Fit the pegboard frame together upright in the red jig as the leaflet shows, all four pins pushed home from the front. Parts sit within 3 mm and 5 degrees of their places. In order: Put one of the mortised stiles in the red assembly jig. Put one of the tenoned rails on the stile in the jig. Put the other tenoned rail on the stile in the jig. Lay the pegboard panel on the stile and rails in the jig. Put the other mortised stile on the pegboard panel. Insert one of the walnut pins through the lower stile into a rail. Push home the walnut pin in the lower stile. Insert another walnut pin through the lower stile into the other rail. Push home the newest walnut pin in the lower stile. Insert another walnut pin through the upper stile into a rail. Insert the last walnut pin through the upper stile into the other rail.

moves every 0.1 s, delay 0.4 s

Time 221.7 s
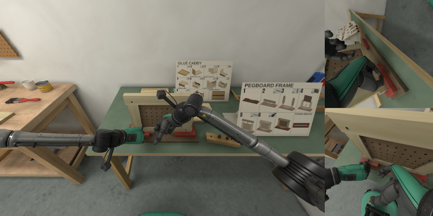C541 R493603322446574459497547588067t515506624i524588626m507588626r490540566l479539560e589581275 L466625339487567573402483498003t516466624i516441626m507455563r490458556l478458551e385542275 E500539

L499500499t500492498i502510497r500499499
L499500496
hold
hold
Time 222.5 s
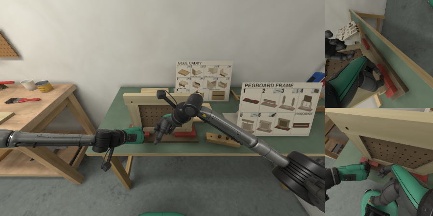C541 R493603322446574459497547588067t515506624i524588626m507588626r490540566l479539560e589581275 L466625339487567573402483498004t515467624i516442626m507455563r490457556l478458550e385542274 E500539

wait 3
L502500500
L504500502
L503499505
L501499506
L500500505
hold
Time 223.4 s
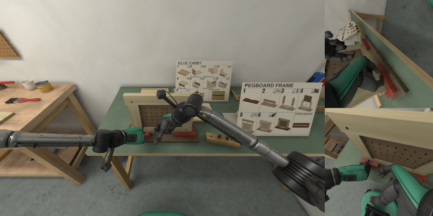C541 R493603322446574459497547588067t515506624i524588626m507588626r490540566l479539560e589581275 L467626339487567573402483498004t515467624i516442626m507455563r490457556l478458550e386542275 E500539

hold
hold
L499500499
L499500496
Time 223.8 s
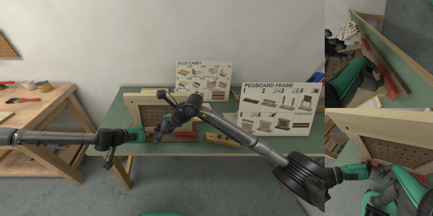C541 R493603322446574459497547588067t515506624i524588626m507588626r490540566l479539560e589581276 L468626340487567573402483498004t516467624i517442626m507455563r490457556l478458550e386542276 E500539

Lt501491498i500508497
L500500498
L500499499
hold
hold
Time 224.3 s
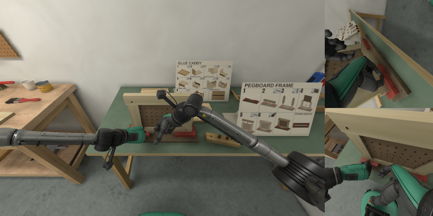C541 R493603322446574459497547588067t515506624i524588626m507588626r490540566l479539560e589581275 L468626339487567573402483498004t515467624i517442626m507455563r490457556l478458550e386542275 E500539

L500500501
L500499502
L500499504
L500499504
hold
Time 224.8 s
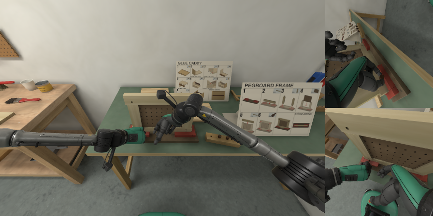C541 R493603322446574459497547588067t515506624i524588626m507588626r490540566l479539560e589581275 L468625339487567573402483498004t515467625i516442625m507455563r490457556l478458550e386542275 E500539

hold
hold
L500500499
L500500496
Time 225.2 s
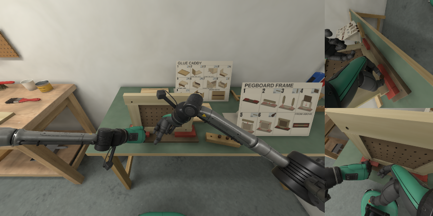C541 R493603322446574459497547588067t515506624i524588626m507588626r490540566l479539560e589581275 L468625340487567573402483498004t516467625i516442625m507455563r490457556l478458550e386542276 E500539

Li501507498
Lt500494499i500504499m500501501r500500501l501500501
Lt500495499m500501503r500501503l501501503
hold
